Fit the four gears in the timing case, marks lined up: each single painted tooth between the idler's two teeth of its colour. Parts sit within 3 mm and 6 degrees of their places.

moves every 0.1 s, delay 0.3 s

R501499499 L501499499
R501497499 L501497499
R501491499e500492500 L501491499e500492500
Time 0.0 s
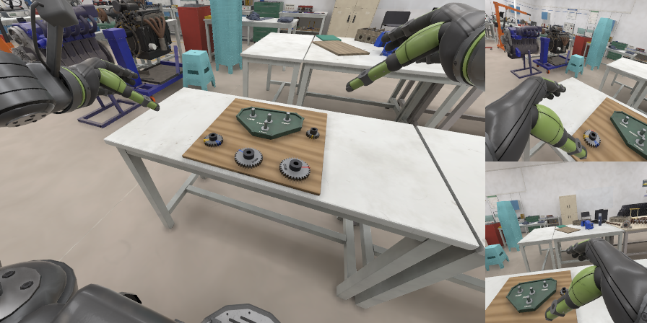C544 R554522332464559573566460564096t515488623i521606624m504606625r487607622l472604602e617544262 L445543351550562560562523425096t515512623i521394624m504394625r487393622l472396602e373545269

R501484500e500484500 L501483500e500483499
R501477500e499479500 L501476500e500481503
R501476499e499479501 L501475499e501484505
R501479499e499481501 L501478499e500483503
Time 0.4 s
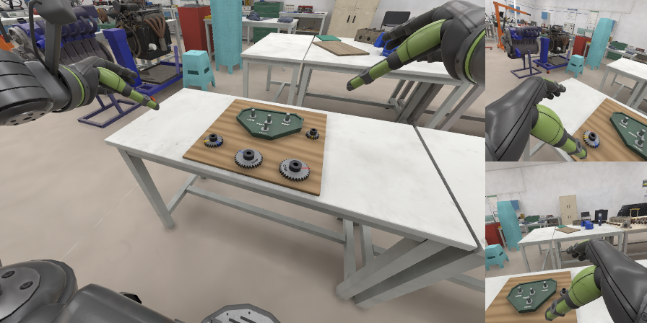C544 R554522332464559573566460564096t515488623i521606624m504606625r487607622l472604602e617543262 L445542351550562560562523425096t515512623i521394624m504394625r487393622l472396602e373544270

R501480499e500481500 L501480500e500480500
R501480499e500480500 L501479499e500480500
R501479499e500479500 L501479499e500480500
R501479499e500479500 L501479499e500478499
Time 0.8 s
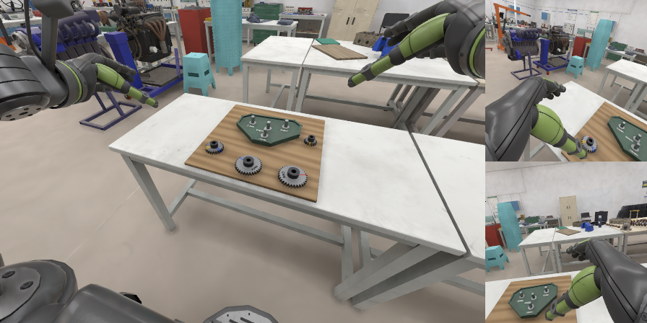C544 R554521332464559573566460564096t515488623i521606624m504606625r487607622l472604602e617544262 L445541351550562560562523425096t515512623i521394624m504394625r487393622l472396602e373547271

R501478499e500478500 L501478499e500478500
R501479499e501479499 L501478499e500476498
R501484499e502482499 L501484499e499476495
R501492499 L501491499e499485495
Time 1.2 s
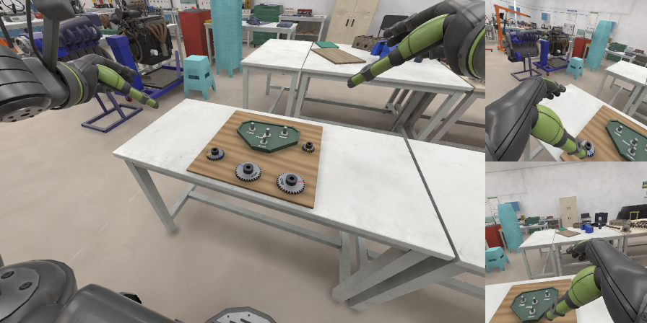C544 R554521332464559573566460564096t515488623i521606624m504606625r487607622l472604602e617544262 L445541351550562560562523425096t515512623i521394624m504394625r487393622l472396602e373547271

hold
hold
hold
hold
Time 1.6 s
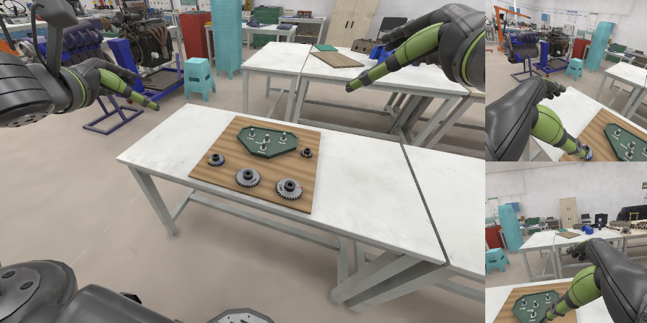C544 R554523332464559573566461564096t515488623i521606624m504606625r487607622l472604602e617544262 L445543351550562560562523425096t515512623i521394624m504394625r487393622l472396602e372544269

hold
B503504495
B511511484
B521521471
B529529459
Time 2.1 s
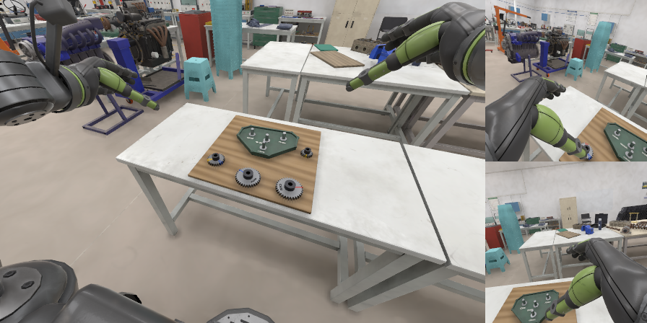C544 R554522332464559573566460564096t515488623i521606624m504606625r487607622l472604602e617544262 L445542351550562560562523425096t515512623i521394624m504394625r487393622l472396602e372544270

B536536449
B542541442
B545544439
B546544437
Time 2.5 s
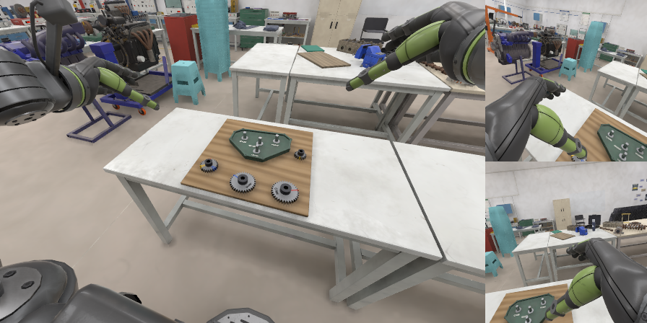C544 R554522332464558573566460564096t515488623i521606624m504606625r487607622l472604602e616544264 L445542351550562561562524425096t515512623i521394624m504394625r487393622l472396602e372545271

B544542438
B541539443
B535534451
B528528460
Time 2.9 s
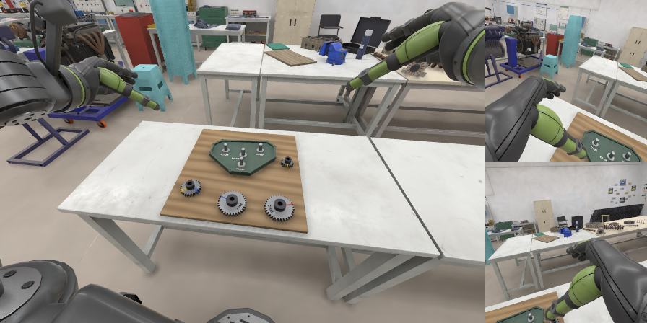C544 R554522332464559573566460564096t515488623i521606624m504606625r487607622l472604602e618544262 L446542351550562560562523425096t515512623i521394624m504394625r487393622l472396602e373544269

B519520472
B510511485
hold
L502497495
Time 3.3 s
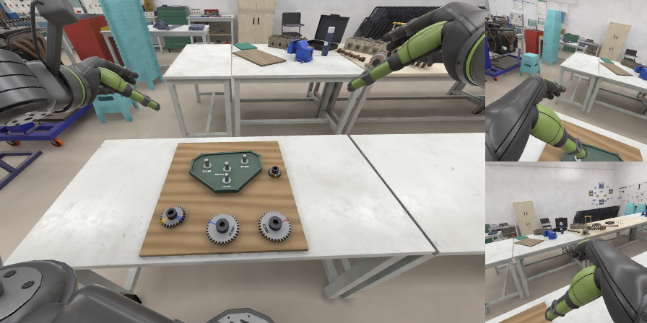C544 R554522331464559572566461564096t515488623i521606624m504606625r487607622l472604602e618544260 L446543350550562560562523425096t515512623i521394624m504394625r487393622l472396602e373545269

hold
hold
hold
hold
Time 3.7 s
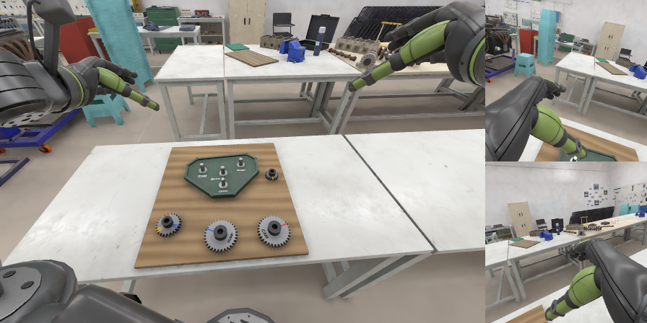C544 R554522331464558573566460564096t515488623i521606624m504606625r487607622l472604602e618544261 L446542350550562560562523425096t515512623i521394624m504394625r487393622l472396602e373544269

hold
hold
hold
hold
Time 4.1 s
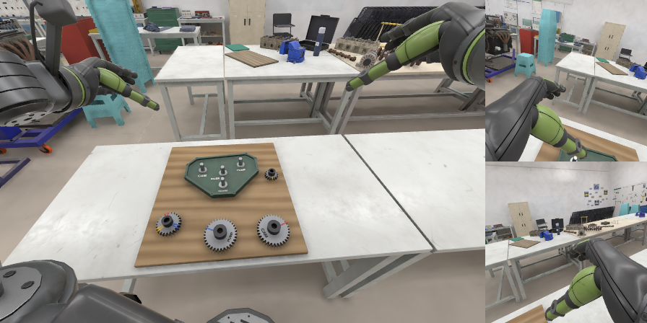C544 R554522332464559573566460564096t515488623i521606624m504606625r487607622l472604602e617544262 L445543351550562560562523425096t515512623i521394624m504394625r487393622l472396602e373544269

Li501500500r500508501l500501501
Li502500500m501500500r500538496l502520507
Li502500500m502500500r502563471l505552498
Lr502554450l507563471
